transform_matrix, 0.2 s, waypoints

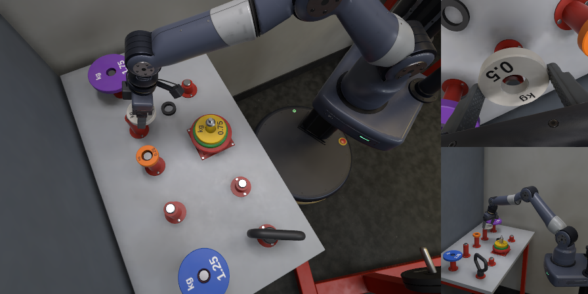R 544 -477 940, 20 -19 -96, 70 72 1, 80. Base. Camera 693 -107 1558, -30 -19 -93, -60 80 3
matrix: -0.687 0.697 0.204 0.544 0.671 0.717 -0.190 -0.477 -0.279 0.006 -0.960 0.940; gripper: 0.080
base: 0.000 0.000 0.000

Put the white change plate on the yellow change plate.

matrix: -0.704 0.679 0.208 0.518 0.653 0.734 -0.185 -0.435 -0.278 0.005 -0.961 0.950; gripper: 0.068
